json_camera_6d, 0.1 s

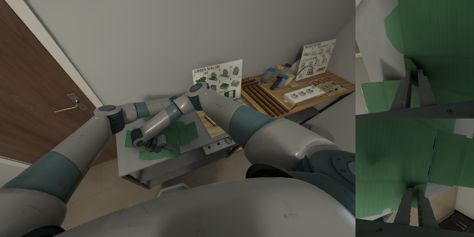R -35 193 741, 57 40 72, 81 -44 -39, 13. L -163 58 837, -57 55 61, 81 22 54, 15. Base. Head -14 54. Camera 737, 0 -58 -81
{"right": {"position": [-0.035, 0.193, 0.741], "rotation": [-0.156, -0.806, 0.571, 0.809, -0.436, -0.395], "gripper": 0.013}, "left": {"position": [-0.163, 0.058, 0.837], "rotation": [-0.165, -0.802, 0.575, 0.808, 0.224, 0.544], "gripper": 0.015}, "base": [0.000, 0.000, 0.000], "head": [-0.251, 0.949]}

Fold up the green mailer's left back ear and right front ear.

{"right": {"position": [-0.038, 0.192, 0.740], "rotation": [-0.163, -0.802, 0.575, 0.829, -0.427, -0.361], "gripper": 0.011}, "left": {"position": [-0.159, 0.057, 0.836], "rotation": [-0.168, -0.802, 0.574, 0.829, 0.200, 0.523], "gripper": 0.011}, "base": [0.000, 0.000, 0.000], "head": [-0.252, 0.948]}
